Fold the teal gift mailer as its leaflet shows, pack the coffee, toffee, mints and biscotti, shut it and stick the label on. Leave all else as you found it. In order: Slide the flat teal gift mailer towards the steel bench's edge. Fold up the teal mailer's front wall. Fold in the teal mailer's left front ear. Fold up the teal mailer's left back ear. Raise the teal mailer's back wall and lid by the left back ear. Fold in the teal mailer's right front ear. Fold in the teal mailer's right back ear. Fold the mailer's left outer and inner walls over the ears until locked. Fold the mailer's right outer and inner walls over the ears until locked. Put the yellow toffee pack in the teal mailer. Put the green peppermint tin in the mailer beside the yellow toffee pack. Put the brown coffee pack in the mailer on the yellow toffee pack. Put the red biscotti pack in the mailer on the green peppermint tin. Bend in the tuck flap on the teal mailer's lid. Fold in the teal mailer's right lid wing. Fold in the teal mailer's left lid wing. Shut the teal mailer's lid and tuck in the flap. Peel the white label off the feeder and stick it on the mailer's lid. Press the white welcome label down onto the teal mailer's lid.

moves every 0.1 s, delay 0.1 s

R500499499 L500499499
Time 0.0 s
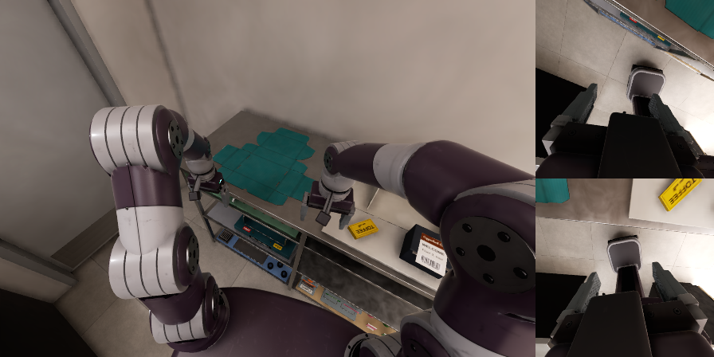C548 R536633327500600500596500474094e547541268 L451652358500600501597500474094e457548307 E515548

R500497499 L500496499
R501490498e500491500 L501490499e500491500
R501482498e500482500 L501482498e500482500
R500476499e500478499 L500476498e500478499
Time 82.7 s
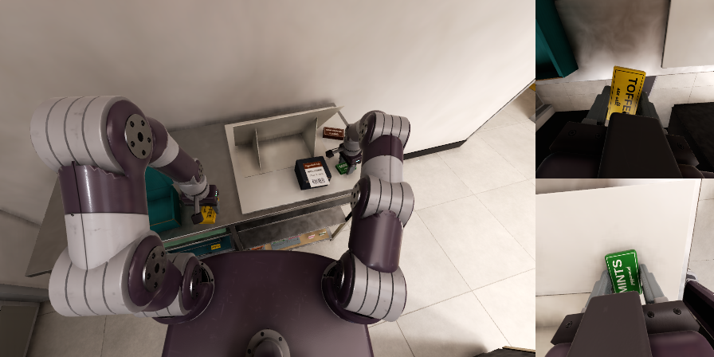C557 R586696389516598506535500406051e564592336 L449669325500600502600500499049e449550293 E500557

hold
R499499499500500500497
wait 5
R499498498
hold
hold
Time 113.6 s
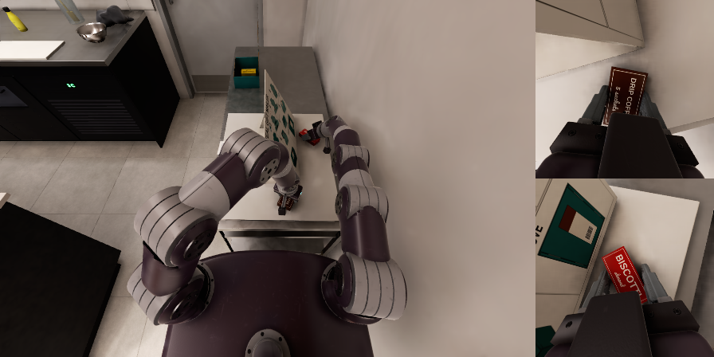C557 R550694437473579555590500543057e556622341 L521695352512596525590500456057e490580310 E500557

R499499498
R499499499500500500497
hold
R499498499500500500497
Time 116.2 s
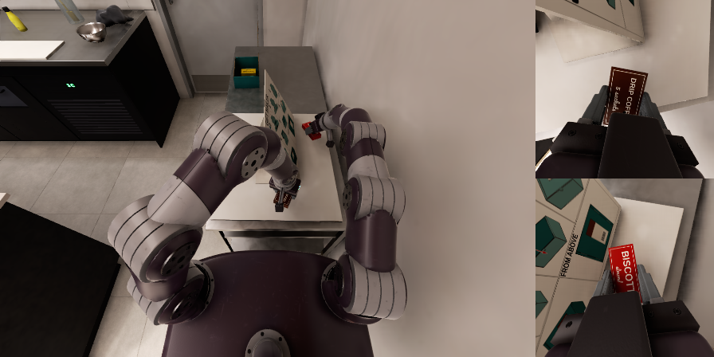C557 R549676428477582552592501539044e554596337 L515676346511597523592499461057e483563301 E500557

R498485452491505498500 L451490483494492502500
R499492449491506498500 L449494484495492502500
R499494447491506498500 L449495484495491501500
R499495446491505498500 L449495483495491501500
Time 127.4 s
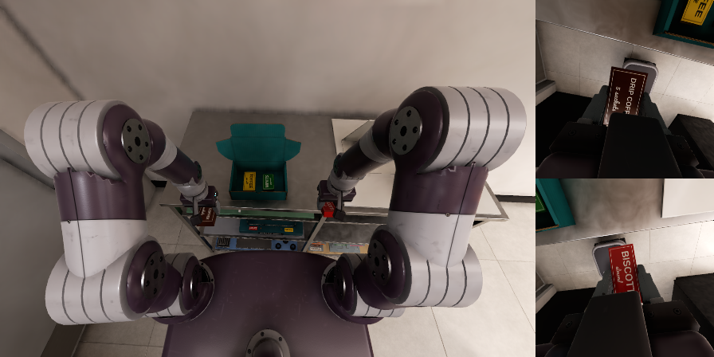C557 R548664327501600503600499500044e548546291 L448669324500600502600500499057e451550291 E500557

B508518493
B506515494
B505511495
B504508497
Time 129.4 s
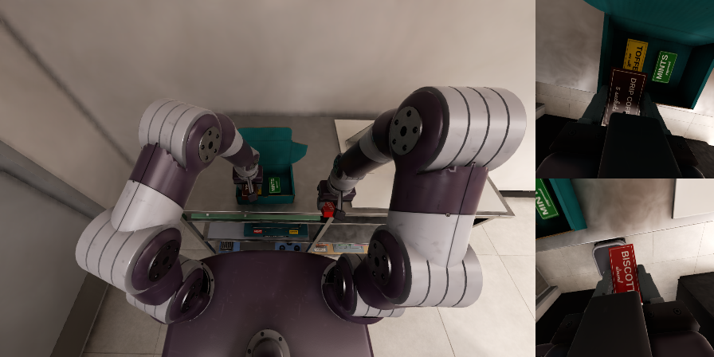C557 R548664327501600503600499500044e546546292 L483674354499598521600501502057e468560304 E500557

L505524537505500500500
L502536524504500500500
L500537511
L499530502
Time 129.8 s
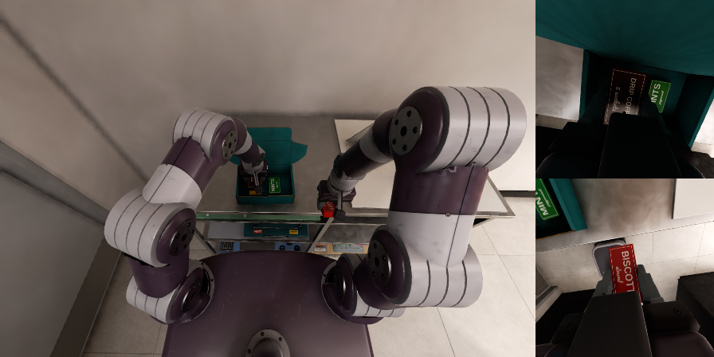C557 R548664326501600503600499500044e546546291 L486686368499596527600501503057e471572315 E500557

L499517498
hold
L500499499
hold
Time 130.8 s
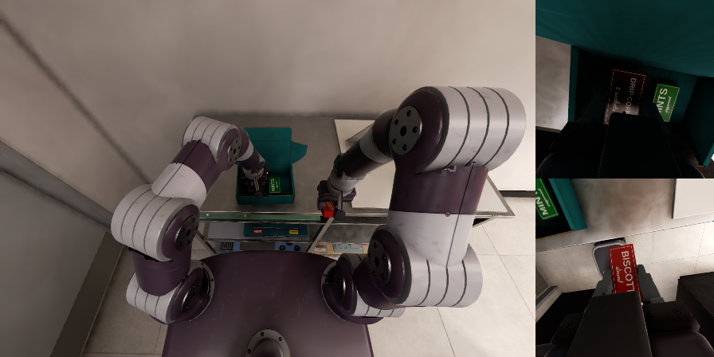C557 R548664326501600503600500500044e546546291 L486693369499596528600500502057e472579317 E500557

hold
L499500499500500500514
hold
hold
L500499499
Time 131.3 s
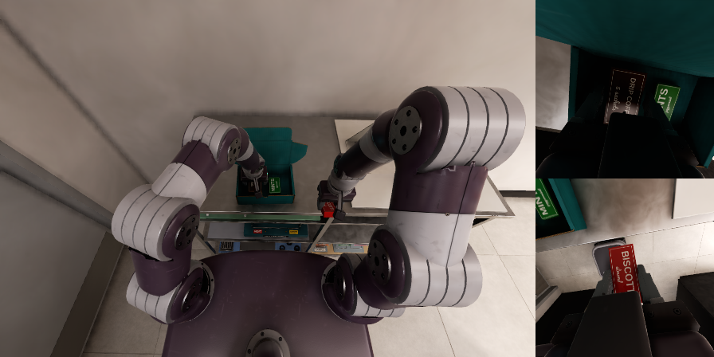C557 R548664326501600503600500500044e546546292 L486693369499596528600500502071e472579318 E500557

R490500504502500500500
R472503513505499500500
R459505519507499500500 L499488496
R455505521508499501500 L499468492
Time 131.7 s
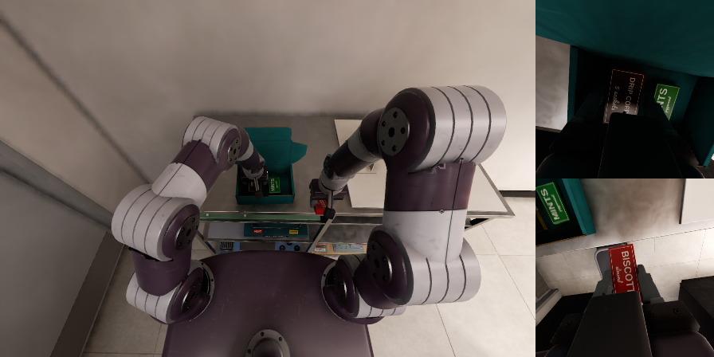C557 R540665331501600508600499500044e543546293 L486692368499596528600500502071e472579318 E500557

R455504521509499501500 L494457484499500499500
R455505520509499501500 L486460476496500498500
R456505522509499501500 L476472474496501497497
R457506525510499501500 L466483476499501495500
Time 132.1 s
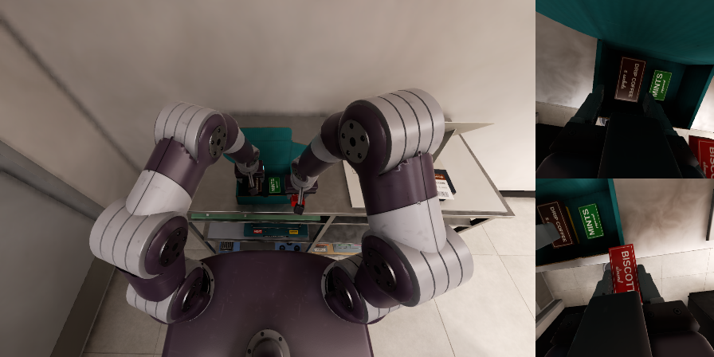C557 R521668341501598520600499502044e533551296 L482676361501597525600498502071e468565310 E500557

R465507532511499502500 L465490485504501496497
R476507540513500502500 L471493498511500498500
R486512542514500501500 L478495505514500499497
R492520539513500501500 L480495508515500501500
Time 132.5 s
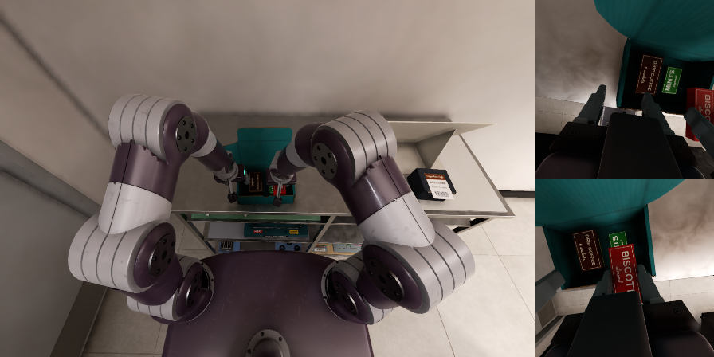C557 R508672356500593536600499502044e527560298 L469672357507593535600492501062e460558305 E500557

R496529529510500501500 L479495510516499501497
R499535513 L479495509517499502500
R500535503 L480495509517499502497
R500528500 L481494509516498502500
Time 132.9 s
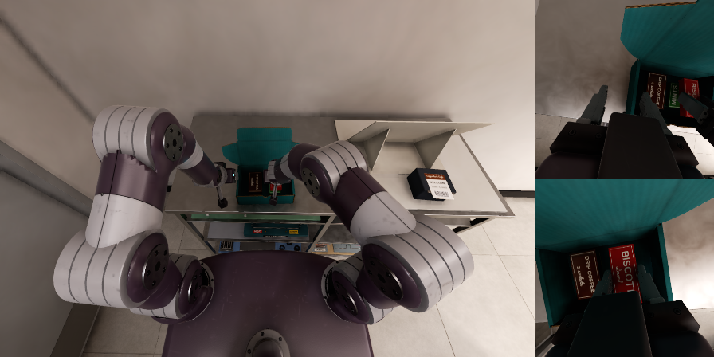C557 R506686366500589546600499502044e526578301 L460670361505582557600494499056e455559301 E500557

R500517499502500501514 L486492509514501500500
R501507498 L494489509511508497500
L499486508509514495500
R500499499500500500500 L501485508508516494500
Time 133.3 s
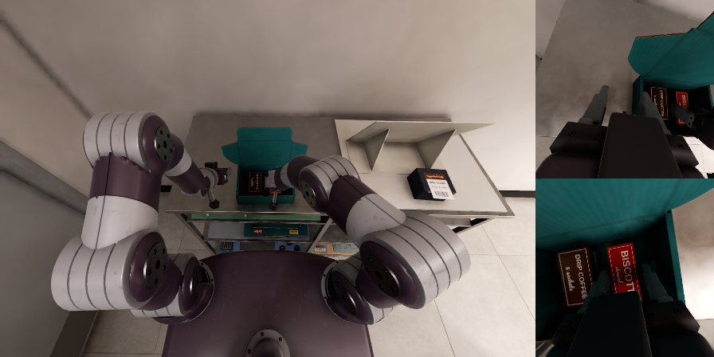C557 R506692366499588547600500502058e526587301 L455667366512569571599492491056e450561301 E500557

R500491497497500500500 L501486509507515494500
R500476493491500499500 L501486509507515493500
R503466489487500499500 L501486508507516493500
R506464485485500500500 L501485507507516494500
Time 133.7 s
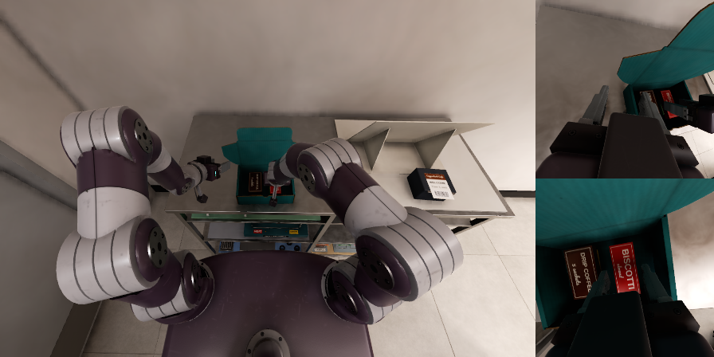C557 R506685365499592540600500502058e525579304 L455660370536559572593485467056e441562304 E500557

R514471483485500501500 L502486506508515494500
R526480482485499503500 L504486506508515493500
R532487486491499504497 L505486506507515494500
R534491494501499503500 L507487506507515494500
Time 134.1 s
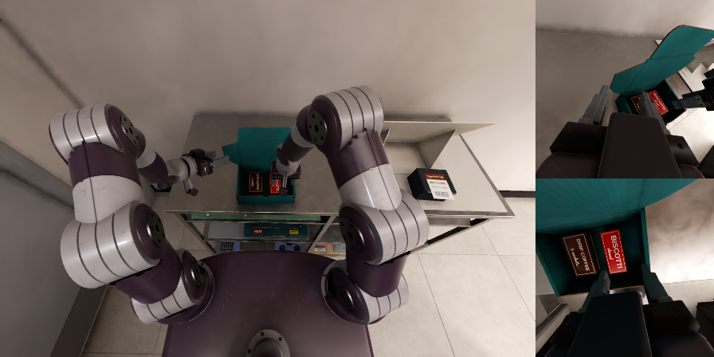C557 R514674358496598520600504503057e527560312 L456655373557547567581481444056e434564307 E500557

R532493501509500501497 L507487505508515493500
R525495506513500501500 L507487505508515493500
R520496509515500501497 L507488505508515494497
R520496510517500501500 L507488505508515494500
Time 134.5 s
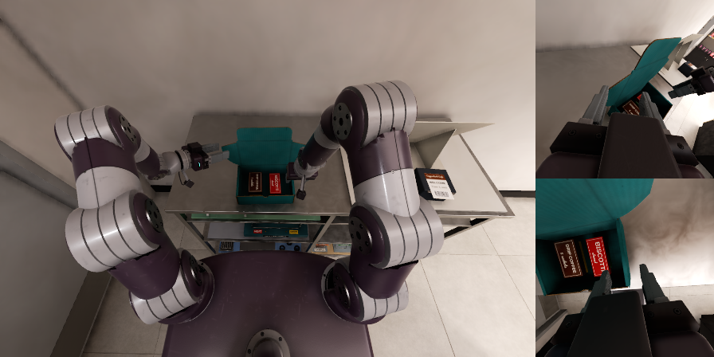C557 R526672359493594534600506504049e535556310 L459649376576534556564482425055e428569312 E500557

R522495510517501500497 L507488504507515493500
R521495509517501499500 L508488504507516493500
R520495508517502499497 L508488504508515494497
R520495508517502499500 L507489504508515494500
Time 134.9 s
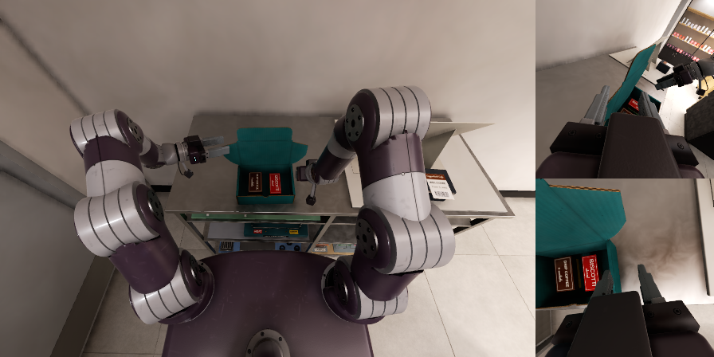C557 R534670364494582556600505505043e540557309 L462644379590520539542485410050e425576318 E500557

R516496506513502498497 L506489503507515493497
R507498502506501499500e503506497 L506488503507515493500e499512510
L508488505508515493497
L512490507508515493500
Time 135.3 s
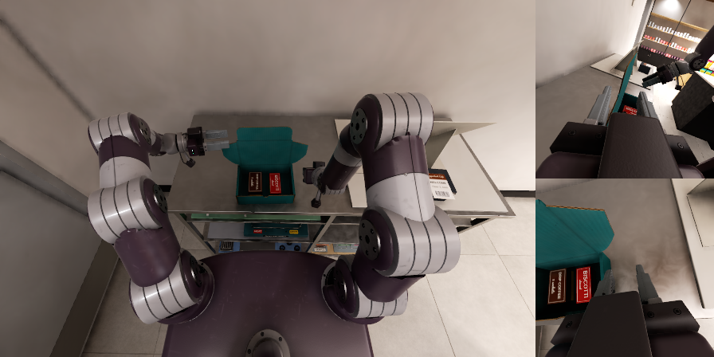C557 R539668366496573568600503503040e543559309 L465639380598508518518493402044e425583325 E500557

L520493507506512494497
L528497506503507496500
L525498504502503498497
L513498501
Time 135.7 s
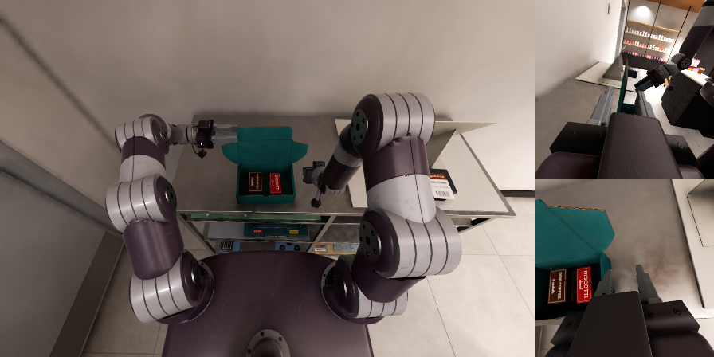C557 R539668366496573568600503503040e543559308 L474637383600500502502499400038e429591332 E500557

L503499499500499500497
R500499499
L499499499500500500497
R502499502502497501500 L500499499500500500465
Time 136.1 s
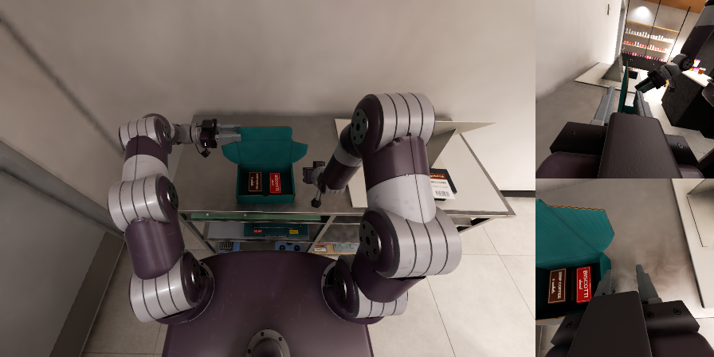C557 R539668366496573568600503503040e543559308 L476636384600500502502500400032e431592333 E500557

R505498506506491504500
R506497508509488506500
R506497508509487506500
R506498507509486506500
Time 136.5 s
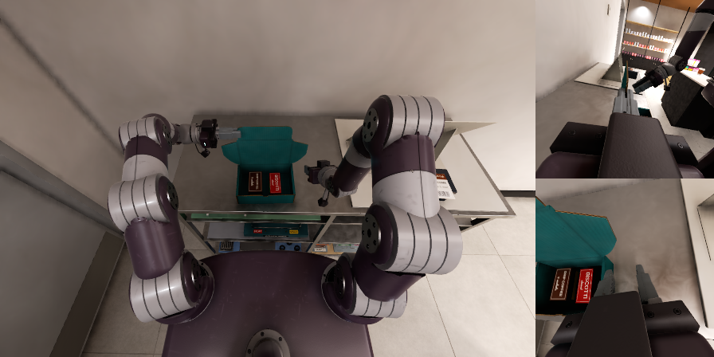C557 R541668369482566573598507517040e549562310 L475636384600500502502500400002e431592332 E500557

R506497507509486507500
R506496507509486507500
R506496507509486506500
R505497506509487506500
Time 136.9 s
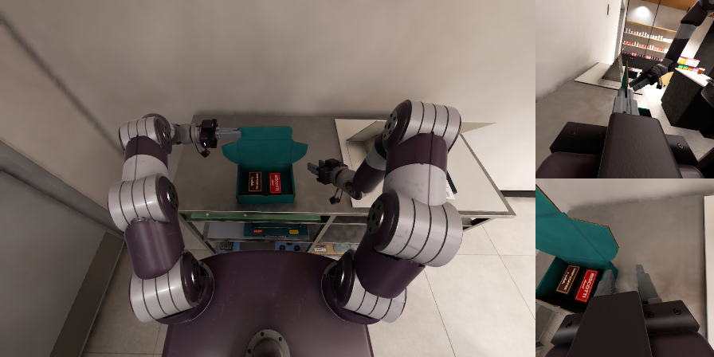C557 R544667373461553575591512539040e561568314 L475636384600500502502499400002e431592332 E500557

R506497506509486507500
R506497507509486507500
R505497507510487506500
R504496509510487506497
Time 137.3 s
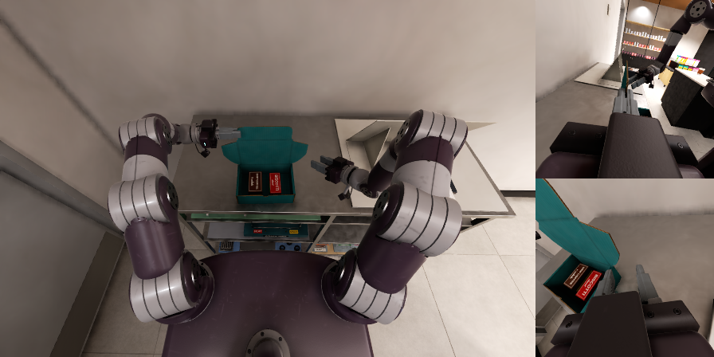C557 R546666376441539571580514559040e572576318 L475636384600500502502500400002e430592332 E500557

R502497511509486506500
R500497514509486506495
R498498517509487507500
R496498520509487507495
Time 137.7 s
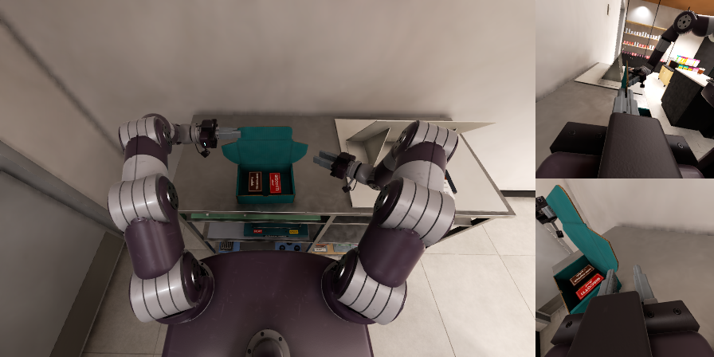C557 R547665382424523560564511576032e578586322 L475636384600500502502500400002e430592332 E500557

R495498521509487506500
R495498521509487506495
R495498521509488506500
R487498517508489505500
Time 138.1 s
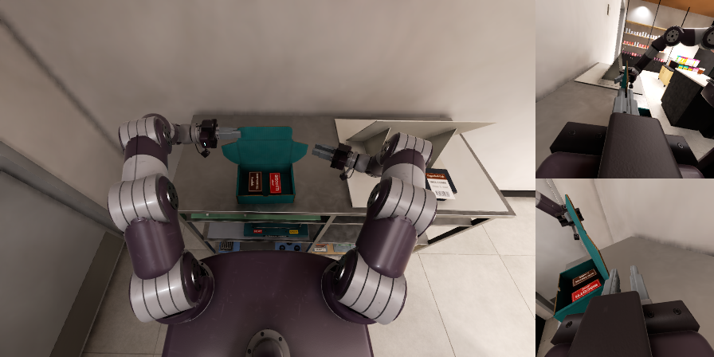C557 R545664391411508545545505589022e579601329 L475636384600500502502499400002e430592332 E500557

R473499512506492504500
R471498500504496503496
R484498482
R495498474501498500516
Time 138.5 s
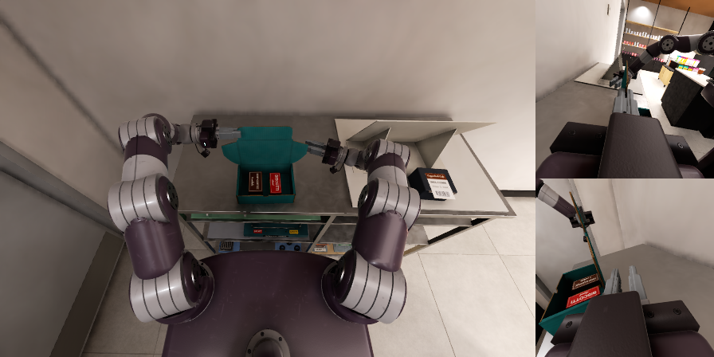C557 R535664394406500535535500594018e575611333 L476636383600500502502499400002e431591332 E500557

R497498478500494500500
R493498483500491500530
R487499487500490500500
R479499489500489500512
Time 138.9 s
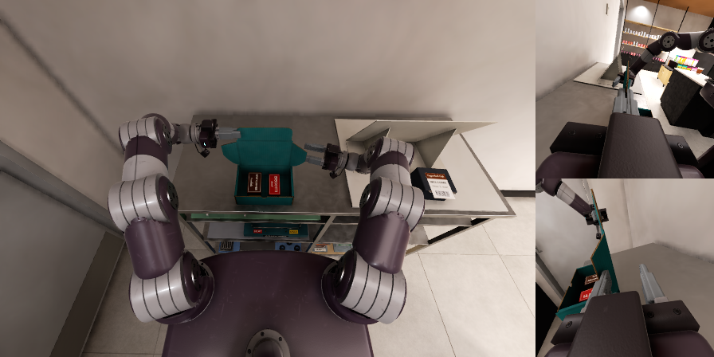C557 R533664385403500526526500597052e575608332 L475636383600500501501499400002e430592332 E500557

R472499491500489500500
R471499493500490500500
R471499497500490500500
R474500500500491500477
